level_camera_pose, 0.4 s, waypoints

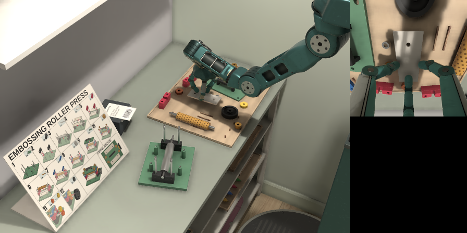R 119 1244 1618, -10 99 5, -86 -6 -51, 37, tips 0 -32 152, 29 17 153, -13 8 146. Base. Camera 1303, 1 65 76, 100 -1 0
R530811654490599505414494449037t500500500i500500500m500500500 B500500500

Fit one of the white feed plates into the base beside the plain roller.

R520793652485598508426494432023t500514495i481489492
